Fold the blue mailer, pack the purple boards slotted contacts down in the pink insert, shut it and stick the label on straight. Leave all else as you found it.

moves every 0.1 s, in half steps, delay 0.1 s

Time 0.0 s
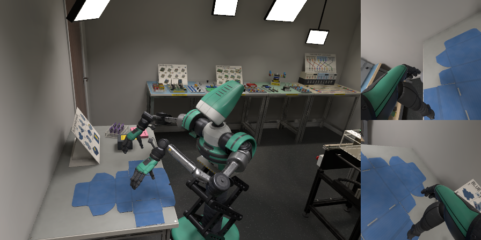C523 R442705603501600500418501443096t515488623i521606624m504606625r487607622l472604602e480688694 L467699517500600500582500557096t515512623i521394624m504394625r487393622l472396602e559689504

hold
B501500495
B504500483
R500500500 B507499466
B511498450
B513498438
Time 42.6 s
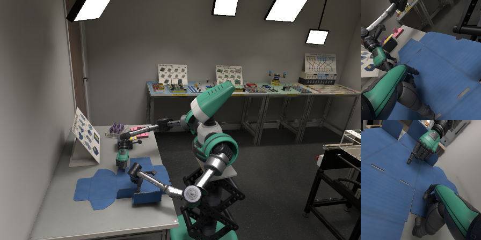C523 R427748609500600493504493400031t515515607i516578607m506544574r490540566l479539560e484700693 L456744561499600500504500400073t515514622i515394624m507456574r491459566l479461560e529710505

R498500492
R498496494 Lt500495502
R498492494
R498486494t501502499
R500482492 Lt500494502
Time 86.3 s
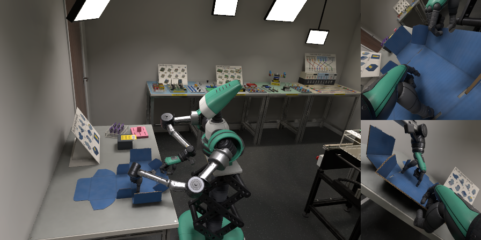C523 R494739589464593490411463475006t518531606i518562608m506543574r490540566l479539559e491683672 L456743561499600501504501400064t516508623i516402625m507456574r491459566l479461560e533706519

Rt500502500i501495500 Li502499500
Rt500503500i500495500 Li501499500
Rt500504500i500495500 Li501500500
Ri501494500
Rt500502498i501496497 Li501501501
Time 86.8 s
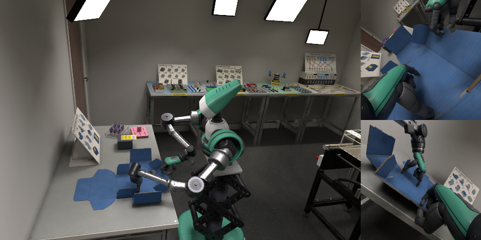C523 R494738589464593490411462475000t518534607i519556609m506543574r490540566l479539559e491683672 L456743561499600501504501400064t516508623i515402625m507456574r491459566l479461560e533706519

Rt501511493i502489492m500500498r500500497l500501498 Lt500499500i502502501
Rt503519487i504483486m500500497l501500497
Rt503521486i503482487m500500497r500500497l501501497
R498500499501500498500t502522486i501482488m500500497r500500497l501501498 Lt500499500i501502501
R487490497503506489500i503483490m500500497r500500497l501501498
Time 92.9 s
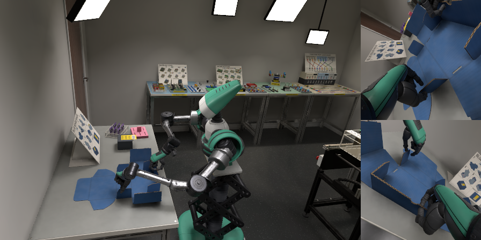C523 R479731586500600499402500479000t518537604i520551604m506545562r490543556l478542550e490681677 L435730538467594493524501403008t515470624i515437625m507456574r490460566l478461560e534701515

L489526497
L491522496
L493520498
L493514498
hold
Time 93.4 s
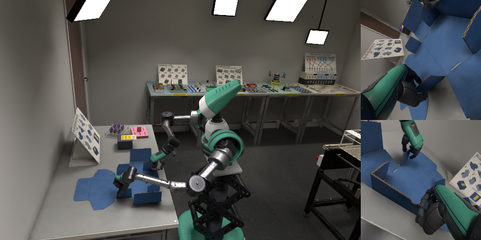C523 R479731586500600499402500479000t518537604i520551604m506545562r490543556l478542550e490681677 L433735537467594493524501403008t515470624i515437625m507456574r490460566l478461560e533702517

hold
Lt500499500i500501500
Lt500495500i500504500
hold
Lt500495500i500505500
Lt500496500i501505500
Lt500496500i501505500
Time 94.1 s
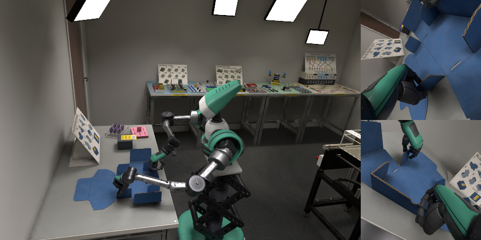C523 R479731586500600499402500479000t518537604i520551604m506545562r490543556l478542550e490681677 L433735537467594493524501403000t515464624i516442625m507456574r490460566l478461560e533703517

Lt500496500i501505500
Lt500501500i500505500
Lt501494498i501505498
L498502501501500502500t502479491i503519490m500500498r500500497l501500498
L501498502t504466482i506529481m500500497
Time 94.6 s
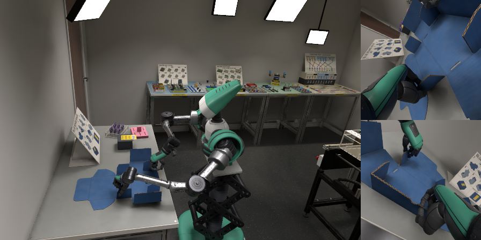C523 R479731586500600499402500479000t518537604i520551604m506545562r490543556l478542550e490681677 L433735537467594493524501403000t515463625i516448626m507456574r490460566l478461560e533703517

L506494500500500506500t505463480i506532479m500500497r500500497l501500497
L511490501498500509500m500500497r500500497l501500497
L513486503499500513500m500500497r500500497
L518484504497500513500t506464480i507530481m500500497r500500497l500500498
L522484505498500515500m500500497r500500497l500500498
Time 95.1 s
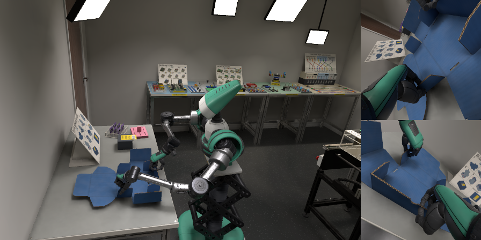C523 R479731586500600499402500479000t518537604i520551604m506545562r490543556l478542550e490681677 L435732537459591491524501403000t514461624i517450624m506455570r490460561l479461555e539704513

L527486507498500517500
L533488508497500519500m500500497r500499497l500499498
L540490510497502519500
L546494511497502521500m500500497l500499498e569490465
L548498510495502522500
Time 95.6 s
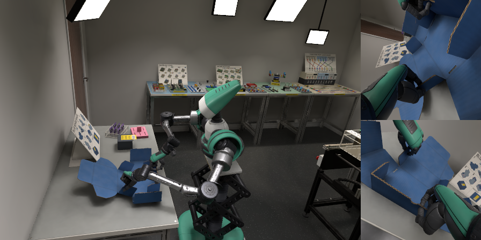C523 R479731586500600499402500479000t518537604i520551604m506545562r490543556l478542550e490681677 L442728539444582488524502403000t514460623i517449624m506454566r490459557l479460553e553704505

L548506510495500522500i507532480m500500498r499499499l500499499
L548512508495500522500
L543516507497502521500
L541520506497502519500t509466481m500501499r500498499
L535524505496500516500
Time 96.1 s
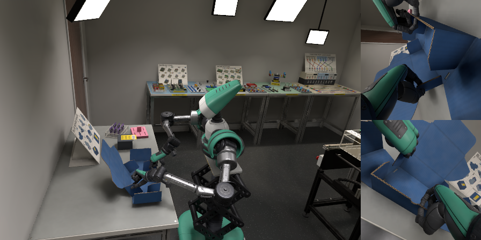C523 R480731586500600499402500479000t518537604i520551604m506545562r490543556l478542550e491681677 L451726541428568485524503403000t512459623i517448625m507454564r490458556l478459551e568699499

L530526504495500514500
L524526504497500511500
L517524502498500507500
L508520500499500502500
hold
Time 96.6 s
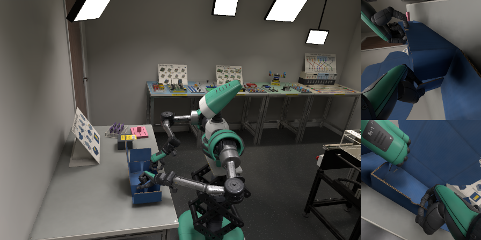C523 R480731586500600499402500479000t518537604i520551604m506545562r490543556l478542550e491681677 L458729543419556483523503403000t513459623i517448625m507455563r490457556l478459551e577691496

hold
R496522499 L499516496498500509500
R496520499 L501518496495500522500t510467481
L501520496493500529500
R496518499 L501520498493500529500
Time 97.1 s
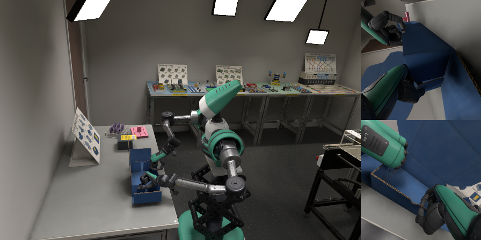C523 R480731586500600499402500479000t518536605i520551604m506545562r490543556l478542550e490681677 L459729543413546482522504403000t513459623i517448625m507455563r490457556l478459551e580688495

L499520498494500524500
L499522498494498518500
L499528498493498514500t506466481i507533479
Rt502514492i502488494 L501532498495500512500
R500514500t501505497i501496498 L501534498495500512500
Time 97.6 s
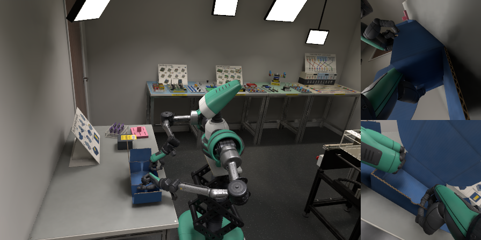C523 R479731586500600499402500479000t518537605i520551604m506545562r490543556l478542550e490681677 L458729543407532481522505403000t514459623i517448625m507455563r490457556l478459551e583694497

R498512501t500499500i500500501
R498508501t500498500i500501500
R500502500t499497501i499502500 L503532497
R499496498t500497500i500502499
R499490496t500494501i499508501m500499502r500499501l500499501
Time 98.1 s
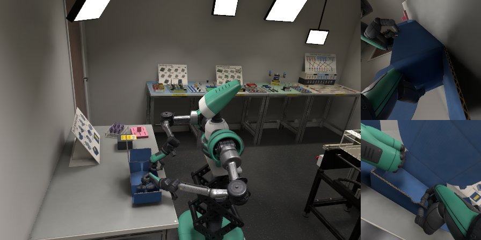C523 R479732586500600500402500479000t518534605i520553604m506545562r490543556l478542550e490681677 L458729543408533481522504403000t513459623i517448625m507455563r490457556l478459551e583694497

R499480496t500490502i498514502m500499505r500500503l501497503
R498466499i497514503m500500506r500499505l500499504
R496438507t499495501i498510502m500500506r500497505l500499503e498466509
R492414519500496500500m500500506r500498505l500499505
R486418533500480500500m500499505r500499504l501499504
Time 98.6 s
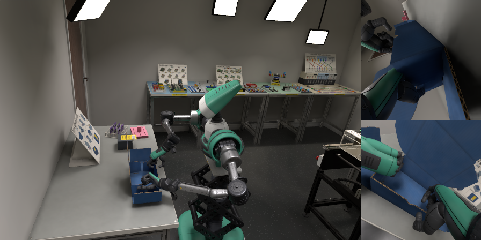C523 R479724587500600500402500479017t517524606i517568607m506545569r490542561l478540554e490678677 L458729543408533481522504403000t513459623i517448625m507455563r490457556l478459551e583694497

R481442544500462500500t500499500r500501503l501500504
R475464552498448501500r500500502
R473478553497440503500m500500501
R473486553497436503500r500499501e530508606
R475488554497434503500
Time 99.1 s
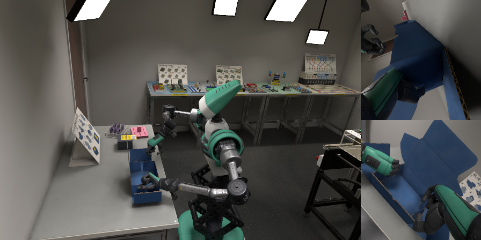C523 R474710598499600498415498448019t517523606i517570607m506544574r490541565l479539559e493674697 L458729543408533481522504403000t513459623i517448625m507455563r490457556l478459551e583694497

R473488555496434501500
R473488555496434501500
R471490553496436501500
R471490553496436501500
R471490553496434501500
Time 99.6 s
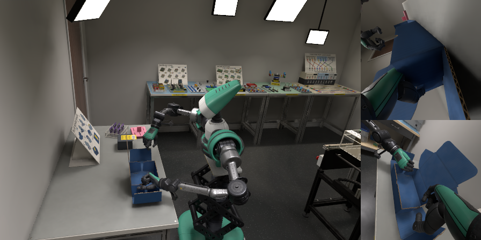C523 R468707612499600495457495410019t517523606i517570607m506544574r490540566l479539559e501677716 L458729543408533481522504403000t513459623i517448625m507455563r490457556l478459551e583694497

R473490555497434503500
R473490555499434502500
R474490550499438502500
R483494529498458501500
Re496494493
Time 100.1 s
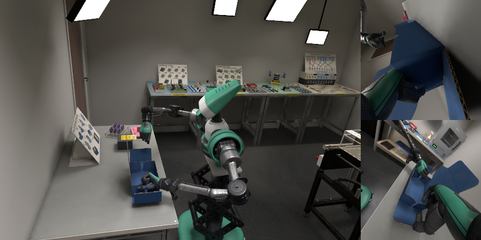C523 R462703626501600491512491401019t517523606i517570607m506544574r490540566l479539559e503681718 L458729543408533481522504403000t513459623i517448625m507455563r490457556l478459551e583694497

R498502499
hold
hold
Ri500501501
Rt501497506i499506508m500500507r500500502
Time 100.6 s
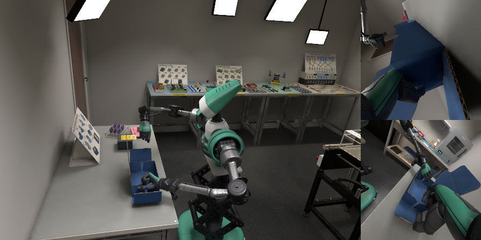C523 R461703628502600491519491402019t517523606i517570607m506544574r490540566l479539559e502681717 L458729543408533481522504403000t513459623i517448625m507455563r490457556l478459551e583694497

Rt501487515i500517516m499505525r500498516l501498509
Rt500475517i501528516m498529545r497517545l500503531
Rt500470510i504527507m497552541r496552553l496530547
Ri505516500m498550524r496565536l491558536
Rt498490499m501531506r500545511l492555514
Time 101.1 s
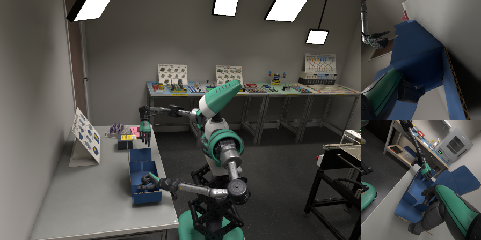C523 R461703628502600491519491402088t518492624i520602625m503589625r486583623l474566609e502680717 L458729543408533481522504403000t513459623i517448625m507455563r490457556l478459551e583694497

Rt497496499m501517500r502519499l497534496
Rr501509498l500515493
Rl501508496
R491506515t500504501i500497500m500494500r500496499l501495502
R478518558502500499500t500510501i500492500m500488500r500488500
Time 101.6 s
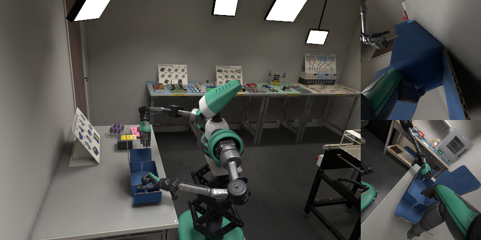C523 R461704629502600491519491402096t515489623i521601626m504604625r488605621l472600604e503681718 L458729543408533481522504403000t513459623i517448625m507455563r490457556l478459551e583694497

R463530597t500512501i500491500m500488500r500487500l500491504
R458536615t500512500m500495500r500494500
R460548606t500504500i500499499m500495500r500495500
R465572580t500503500i500497499m500496500e523514525
R469598547t500506500i500498500m500498500
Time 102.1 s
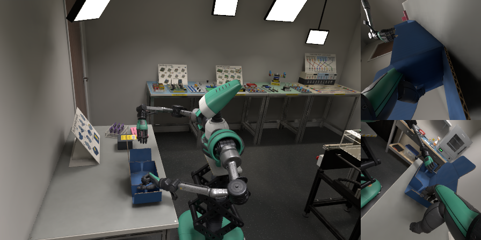C523 R453712652502600491519491402074t515502624i521592626m504592625r488591621l473590609e509683725 L458729544408533481522504403000t513459623i517448625m507455563r490457556l478459551e583693497

R477616514t500501500i500499500m500499500
R485618483t500501500i500499500m500499500
R495606452t500498500
R501578442
R500542461
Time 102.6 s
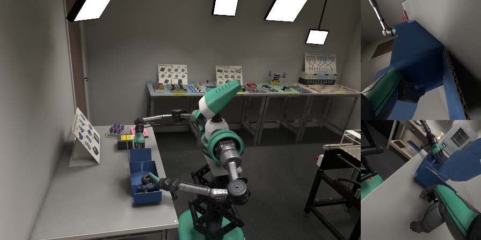C523 R450740650502600492519491402069t515505624i521589625m504589625r488590621l472590609e510692724 L458729544408533481522504403000t513459623i517448625m507455563r490457556l478459551e583694497

hold
hold
R499500498
hold
hold
R499500498
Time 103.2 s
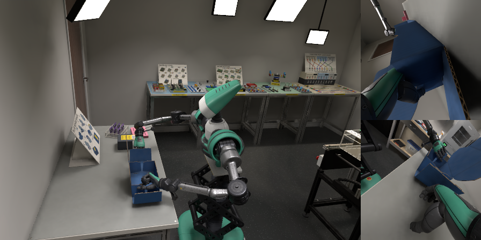C523 R450743647502600492519491402070t515504624i521589625m504589625r488590621l472590609e509694721 L458729543408533481522504403000t513459623i517448625m507455563r490457556l478459551e583694497

R499498498
Re499492502
hold
hold
R502502477
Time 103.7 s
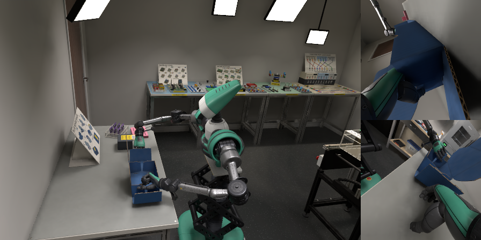C523 R450742647502600492519492402070t515504624i521589625m504589625r488590621l472590609e509693722 L458729544408533481522504403000t513459623i517448625m507455563r490457556l478459551e583694497

R505500455498500501500
R506490453491500498500
R504480462481500497500
R505474465474500495500
R508474459469500494500
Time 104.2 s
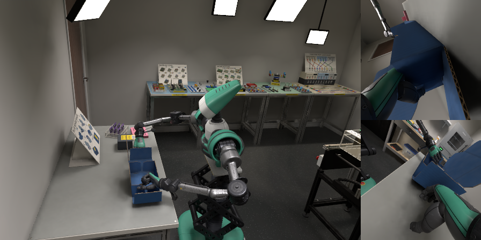C523 R451740638503598483519483403070t515504624i521589625m504589625r488590621l472590609e508695720 L458729543408533481522504403000t513459623i517448625m507455563r490457556l478459551e583694497

R508476452467500492500
R508480446465500493500m500502500
R509482442469500494500
R509482442474500495500e498518484
R509472450478500495500m499503500
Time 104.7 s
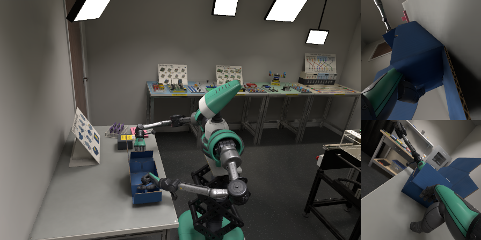C523 R455733624509589454517453413069t515504624i521589625m504588625r488590621l472590609e508702717 L458729544408533481522504403000t513459623i517448625m507455563r490457556l478459551e583694497

R506462461481500497500
R506458467484500496500
R507462463489498497500m500503500
R508470450m501500500
R510480437i500501500
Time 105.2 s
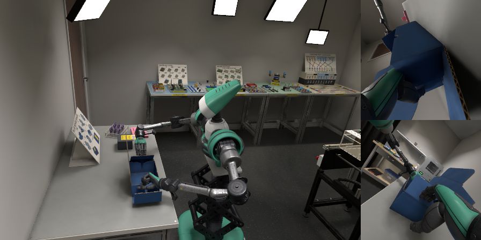C523 R457724615512582444516443419070t515504624i521588625m503590625r488590621l472590609e507703714 L458729544407533481522504403000t513459623i517448625m507455563r490457556l478459551e583694497

R514494426504502501500e477492469
R514502426513502503500
R511510439528500505500
R509512454541500508500
R504518470546500511500
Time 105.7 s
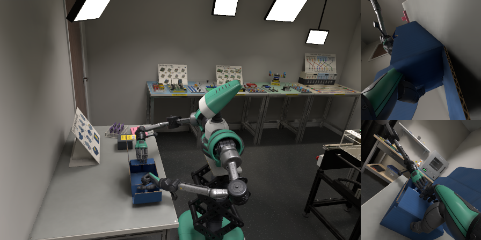C523 R460724599509591459518458411071t515504624i521589625m504590625r488590621l472590609e499697704 L458729544407533481522504403000t513459623i517448625m507455563r490457556l478459551e583694497

R501526481546500511500i500497500m500497500r500497500l500498500
R496536491538502513500i500494500m500495500r500495500l500496500
R493540496529502517500r500495500l500497500
R490534501518500522500i500495500m500495500r500495500l499500499e496482499
R488526503509500527500t500508500m500499500r500495500l499499499e498484507
